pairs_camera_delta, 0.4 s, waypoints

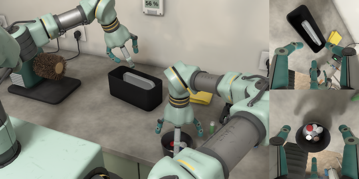R 139 162 954, 6 83 55, 76 32 -56, 142, tips 0 -79 148, 71 41 147, -71 41 147. L -24 -117 1103, 35 62 70, 61 -72 33, 70, tips 0 43 147, 37 -21 147, -37 -22 147. Camera 725, -6 -83 -55

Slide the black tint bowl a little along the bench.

R: position x=+16 y=-46 z=-70 thumb thumb_x=+0 thumb_y=-4 thumb_z=-1 index index_x=+0 index_y=+0 index_z=+0 middle middle_x=+0 middle_y=+0 middle_z=+0 | L: position x=+0 y=+0 z=+0 grip=+1 thumb thumb_x=+0 thumb_y=+0 thumb_z=+0 index index_x=+0 index_y=+0 index_z=+0 middle middle_x=+0 middle_y=+0 middle_z=+0
